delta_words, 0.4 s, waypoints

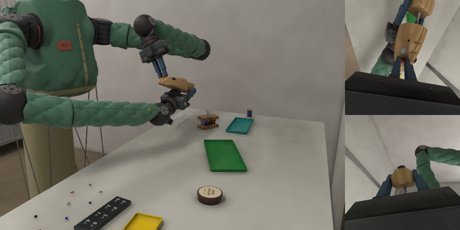R 63 239 1279, 56 -30 78, -81 -1 58, 53. L -38 160 1191, 35 88 -31, 80 -45 -39, 11. Camera 459, 0 26 97, 100 0 0

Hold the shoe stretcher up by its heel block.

R up 2 away 2 tipnear 2 cw 1 tipleft 1 close 10 L up 2 away 2 tipnear 1 cw 1 tipleft 1 close 5
